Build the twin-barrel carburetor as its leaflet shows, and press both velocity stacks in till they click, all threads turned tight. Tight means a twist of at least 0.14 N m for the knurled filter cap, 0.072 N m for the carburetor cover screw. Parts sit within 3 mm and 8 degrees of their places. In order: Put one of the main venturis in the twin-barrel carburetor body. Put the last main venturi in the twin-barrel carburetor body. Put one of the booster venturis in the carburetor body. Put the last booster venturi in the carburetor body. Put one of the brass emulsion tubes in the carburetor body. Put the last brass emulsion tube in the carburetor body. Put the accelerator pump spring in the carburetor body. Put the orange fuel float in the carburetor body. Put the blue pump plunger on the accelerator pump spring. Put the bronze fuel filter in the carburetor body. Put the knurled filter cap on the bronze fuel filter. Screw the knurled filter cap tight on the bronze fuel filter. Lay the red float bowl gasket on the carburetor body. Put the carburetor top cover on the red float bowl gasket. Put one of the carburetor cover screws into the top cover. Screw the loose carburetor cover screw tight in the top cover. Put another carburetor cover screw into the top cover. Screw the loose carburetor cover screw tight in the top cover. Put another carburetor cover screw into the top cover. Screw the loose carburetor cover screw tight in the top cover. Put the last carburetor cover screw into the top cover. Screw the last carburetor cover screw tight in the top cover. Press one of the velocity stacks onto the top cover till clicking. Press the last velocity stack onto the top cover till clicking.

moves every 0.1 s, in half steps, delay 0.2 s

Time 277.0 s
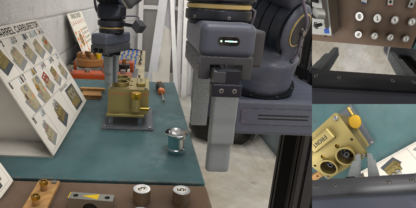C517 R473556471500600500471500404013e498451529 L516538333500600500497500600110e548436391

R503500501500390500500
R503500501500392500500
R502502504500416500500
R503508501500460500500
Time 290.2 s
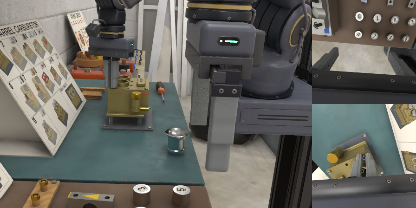C517 R473559471500600500414500551008e509444512 L516538333500600500497500600110e548436391

R503498503500606500500
R503498503500606500500
R503498503500608500500
R503498503500610500500
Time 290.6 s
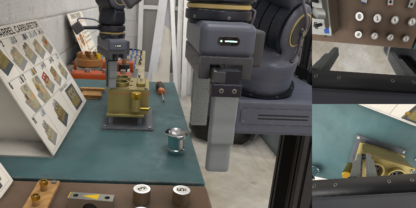C517 R472560471500600500478500598008e515443504 L516538333500600500497500600110e548436391

R503498503500606500500
R503498503500606500500
R503498503500608500500
R503498501500608500500
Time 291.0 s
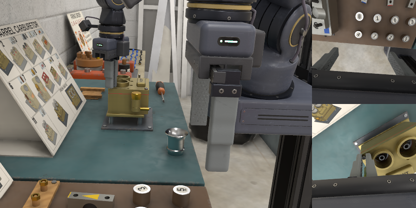C517 R472560471500600500557500582008e520443496 L516538333500600500497500600110e548436391

R503498501500606500500
R503498501500608500500
R503498501500606500500
R503498501500610500500
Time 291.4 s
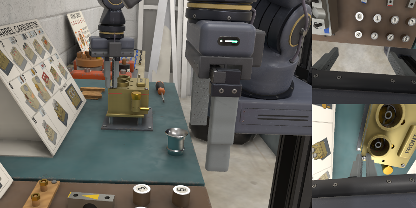C517 R473560471500600500599500514008e526446487 L516538333500600500497500600110e548436391

R503498501500608500500
R503498501500608500500
R503498501500608500500
R503498501501584502500e524524464
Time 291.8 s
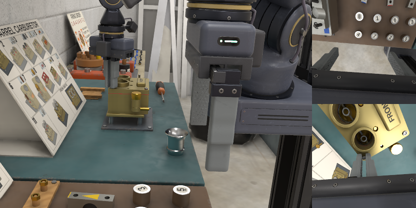C517 R473560471500600500577500437008e532450479 L516538333500600500497500600110e548436391

R503498501501540502500
hold
hold
R503498501500498500510
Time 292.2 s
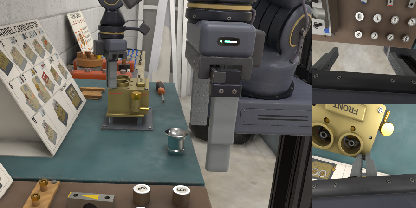C517 R473560471500600500538500408008e535453474 L516538333500600500497500600110e548436391

R503498501500500500505
hold
hold
hold
hold
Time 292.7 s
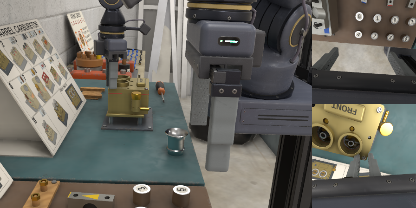C517 R473560471500600500538500408018e535453474 L516538333500600500497500600110e548436391

R502496504
R502488504
R501480502500492500500
R501486502500454500500
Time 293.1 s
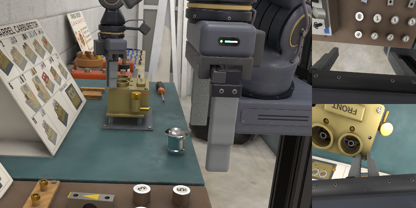C517 R473559471500600500539500408013e535452474 L516538333500600500497500600110e548436391

R501494502500414500500
R501498502500396500500
R501498502500392500500
R503500501499392498500
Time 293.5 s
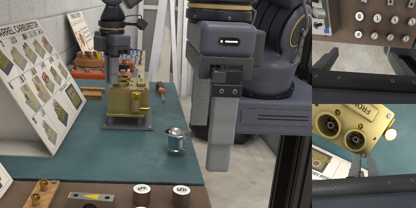C517 R473557471500600500575500433013e532448481 L516538333500600500497500600110e548436391

R503500501500392500500
R501498502500392500500
R503498503500394500500
R503498501500394500500
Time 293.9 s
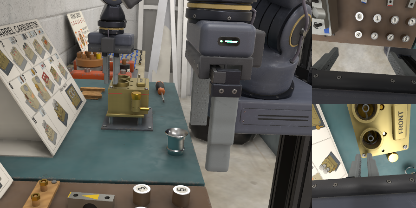C517 R473557471500600500599500510013e526444490 L516538333500600500497500600110e548436391

R501498502500394500500
R501498502500390500500
R503498503500394500500
R503500503499394498500
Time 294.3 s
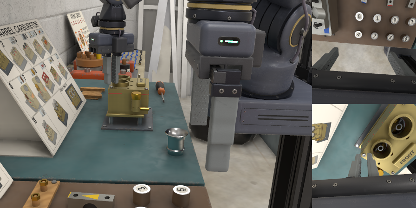C517 R473557471500600500560500580013e521442499 L516538333500600500497500600110e548436391

R501500502499392498500
R501498502500394500500e479504528
R503498501500392500500
R503498501500394500500
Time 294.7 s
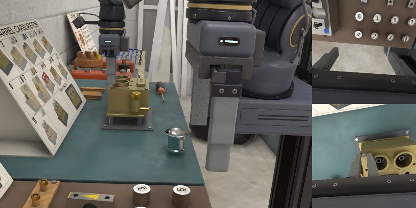C517 R473557471500600500482500598013e515442507 L516538333500600500497500600110e548436391

R501500502500392500500
R502500504500394500500
R503498501500392500500
R503498501500392500500
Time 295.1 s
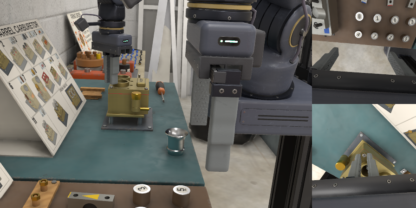C517 R473557471500600500416500554013e510444514 L516538333500600500497500600110e548436391

R501500502500394500500
R502500504500394500500
R503498503500394500500
R503498501498394501500
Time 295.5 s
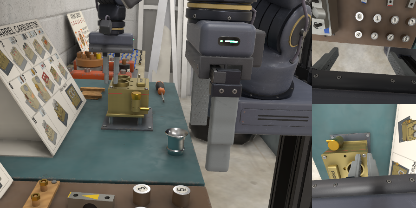C517 R472557471500600501403500474013e504447521 L516538333500600500497500600110e548436391

R503500501500392500500
R501500502500394500500
R501500502500392500500
R501498502500392500500
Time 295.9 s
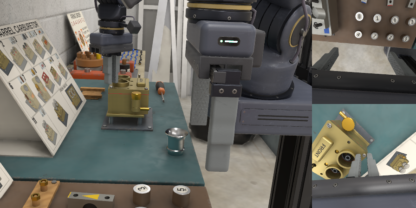C517 R473557471500600500453500412013e499451527 L516538333500600500497500600110e548436391

R503498501500392500500
R503500501500392500500
R503500503500400500500
R503504501500440500500
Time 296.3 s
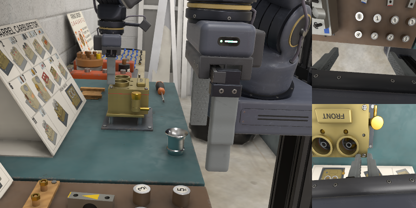C517 R473557471500600500533500406013e495455533 L516538333500600500497500600110e548436391

R503510501
R501512502
R502510504498500501500
hold
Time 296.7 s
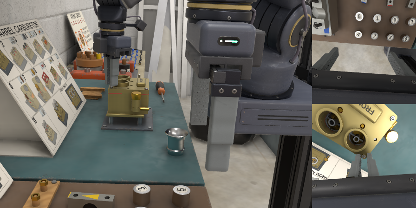C517 R473558471500600501565500424013e493458534 L516538333500600500497500600110e548436391

hold
hold
R501500502500500500488
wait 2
R503498501
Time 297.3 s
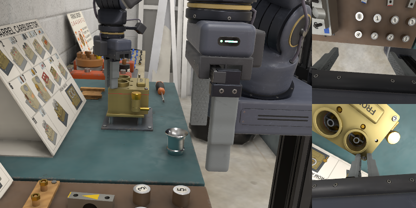C517 R473560471500600500566500424013e493458534 L516538333500600500497500600110e548436391

hold
hold
R503498501500526500500
R503498501500568500500
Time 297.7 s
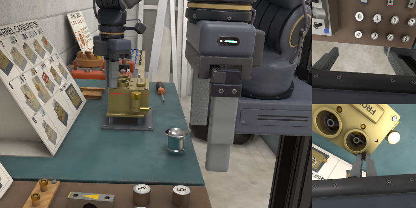C517 R473560471500600500565500424008e493458534 L516538333500600500497500600110e548436391

R503498501500598500500
R503498501500608500500
R503498501500606500500
R503498501500610500500
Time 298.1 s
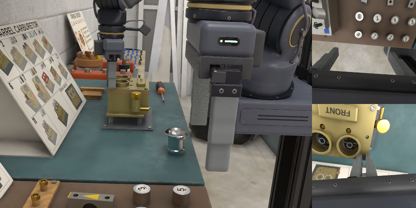C517 R473560471500600500507500400008e496454530 L516538333500600500497500600110e548436391

R503498501500608500500
R503498503500606500500
R503498503500608500500
R503498503500610500500e526480463
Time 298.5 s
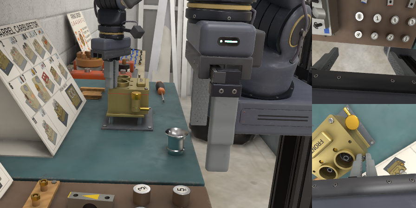C517 R473560471500600500431500427008e500450524 L516538333500600500497500600110e548436391

R503498503500606500500
R503498503500606500500
R503498503500608500500
R503498503500608500500
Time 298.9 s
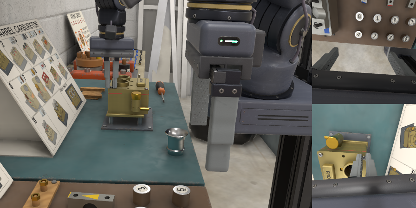C517 R473560471500600500400500501008e506446517 L516538333500600500497500600110e548436391

R503498503502608499500
R503498503502608499500
R503498503500606500500
R503498503500608500500
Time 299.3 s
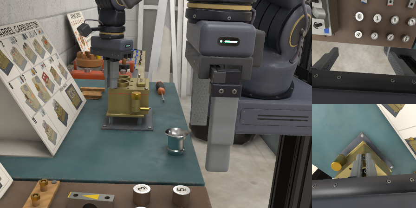C517 R473560471500600500434500575008e511444509 L516538333500600500497500600110e548436391

R503498503500608500500
R503498503500608500500
R503498503500608500500
R503498503500608500500
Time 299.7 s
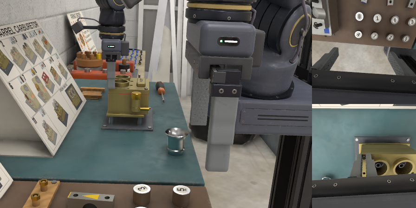C517 R472560471500600500509500600008e517443502 L516538333500600500497500600110e548436391

R503498503500608500500
R503498503500608500500
R503498501500608500500
R503498501500608500500
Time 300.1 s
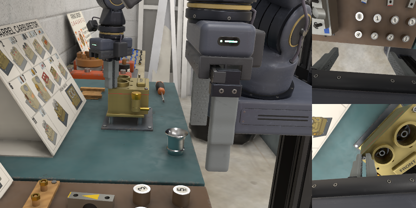C517 R473560471500600500580500560008e522444493 L516538333500600500497500600110e548436391

R503498501500606500500
R503498501500606500500
R503498501500608500500
R503498501500606500500
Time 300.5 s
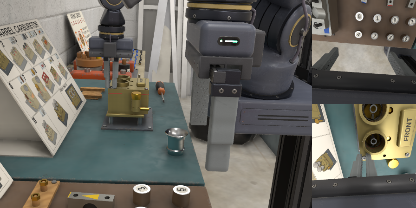C517 R473560471500600500598500482008e528447485 L516538333500600500497500600110e548436391

R503498503500606500500e529526455
R503498503500608500500
R503498501501584502500
R503498501501542502500
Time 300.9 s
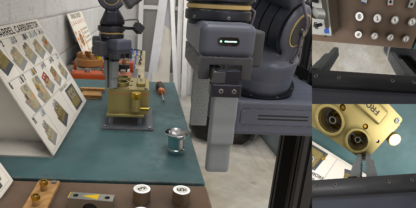C517 R473560471500600500555499416008e534452476 L516538333500600500497500600110e548436391

hold
hold
R503498501499498498510
R503498501499498498505
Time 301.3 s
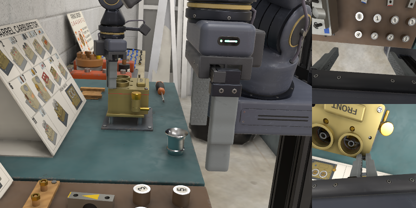C517 R473560471499600500538500408008e535453473 L516538333500600500497500600110e548436391

hold
hold
hold
hold
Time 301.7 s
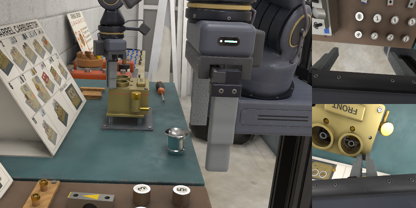C517 R473560471500600500539500408013e535453474 L516538333500600500497500600110e548436391

hold
R502490504
R502482504500494500500
R501484502500462500500
R501492502500426500500
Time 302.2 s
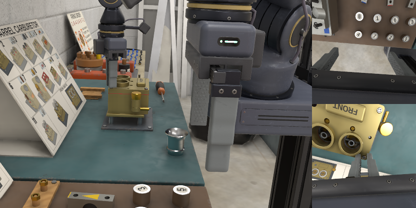C517 R473558471500600500541500409013e536452474 L516538333500600500497500600110e548436391

R501496502500412500500
R501496502500410500500
R503496501500408500500
R503496503498414501500
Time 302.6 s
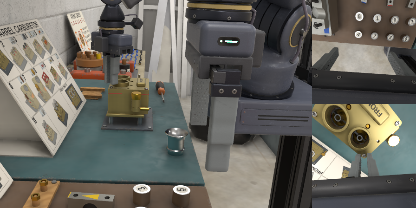C517 R473557471500600500586500449013e532448481 L516538333500600500497500600110e548436391

R501490513498438501500
R501484523500460500500
R500486532500466500500
R502490540500466500500
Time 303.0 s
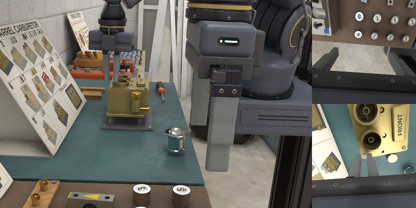C517 R473555473500600500600500497013e529444488 L516538333500600500497500600110e548436391

R500494552500466500500
R500496558500466500500
R500498567500464500500
R498502572500464500500
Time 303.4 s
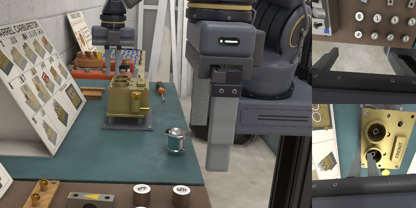C517 R472554484500600500597500523013e526440498 L516538333500600500497500600110e548436391

R498504579500466500500
R498504583500466500500
R498506590500464500500
R499508596502464499500
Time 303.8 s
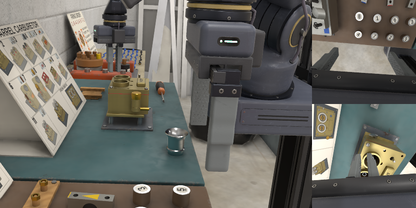C517 R471554501500600499587500549013e522437510 L516538333500600500497500600110e548436391

R499510596503464501500
R499512596501464502500
R498512598500464500500
R498514600500464500500
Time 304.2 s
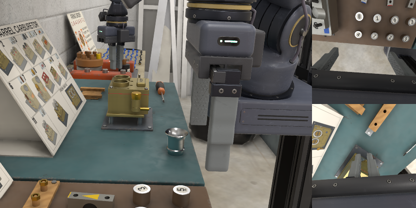C517 R471557521500600500570500571013e518436525 L516538333500600500497500600110e548436391

R496514599500464500500
R497514597500464500500
R498516598500464500500
R500518593500464500500
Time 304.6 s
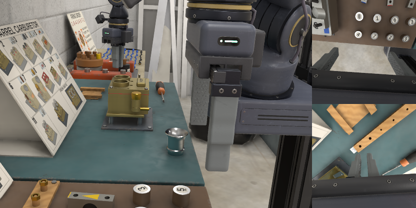C517 R470560543500600500548500588013e515438540 L516538333500600500497500600110e548436391

R499518591503464501500
R499518585503464501500
R498518579500464500500
R498518574500464500500
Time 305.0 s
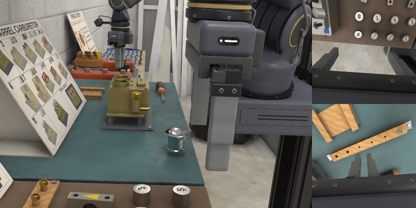C517 R469564563500600500522500598013e513442553 L516538334500600500497500600110e548436391

R500518567500464500500
R499518561500464500500
R499518555501464502500
R499518544501466502500
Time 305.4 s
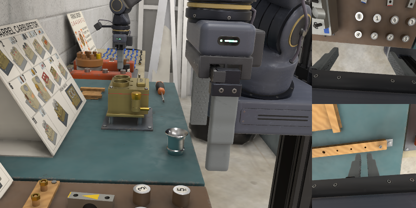C517 R468569578501600500494500600013e512447563 L516538334500600500497500600110e548436391

R499522535500472500500
R500522526500482500500
R502514514500490500500
hold
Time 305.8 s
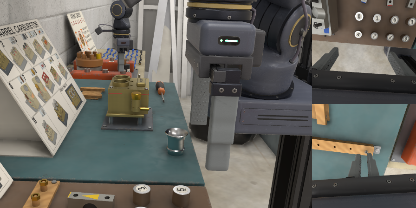C517 R468573586500600500473500596013e511452569 L516538334500600500497500600110e548436391

hold
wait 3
R502498499
R501498497
hold
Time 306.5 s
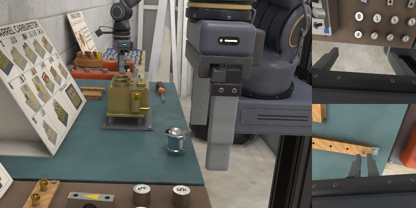C517 R468574587500600500472500596013e511452570 L516538334500600500497500600110e548436391

hold
hold
R503514501501500502508
R504530500
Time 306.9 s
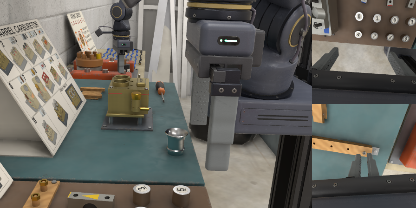C517 R468574586500600500472500596013e511452570 L516538334500600500497500600110e548436391

R504530500
R502522499
R500510500
hold
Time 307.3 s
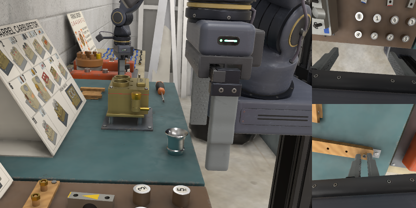C517 R468580586500600500472500596021e508455571 L516538334500600500497500600110e548436391

hold
R503500501
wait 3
R502498499500500500479
hold
hold
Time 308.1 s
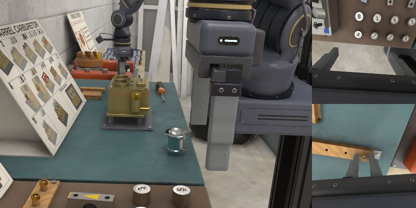C517 R468581586500600500472500596021e507456571 L516538334500600500497500600110e548436391

hold
hold
hold
R501490502
R501472502
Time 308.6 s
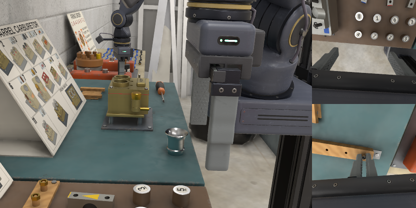C517 R468580586500600500472500596008e507456571 L516538334500600500497500600110e548436391

R503464497500494500500
R505466487500484500500
R510474476500474500500
R511480469500468500500
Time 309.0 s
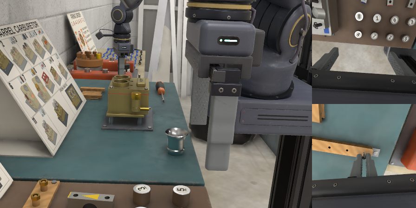C517 R468575586500600500468500595008e511451570 L516538334500600500497500600110e548436391

R514480460500466500500
R516478450499464498500
R520478444499464498500
R523478436500464500500
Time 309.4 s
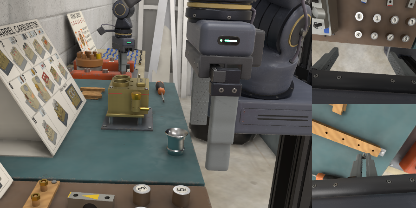C517 R471570578500600500446500584008e515447567 L516538334500600500497500600110e548436391

R524474432500464500500
R526472426500464500500
R527474424498464501500e521474472
R527474419497464499500
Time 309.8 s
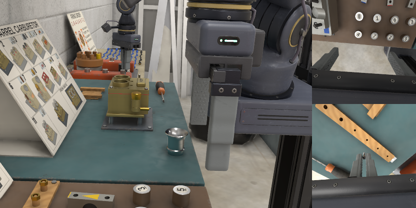C517 R475565563500600501425500566008e520441562 L516538334500600500497500600110e548436391

R529474419499466498500
R531474418500466500500
R529474419500464500500
R527474419500464500500
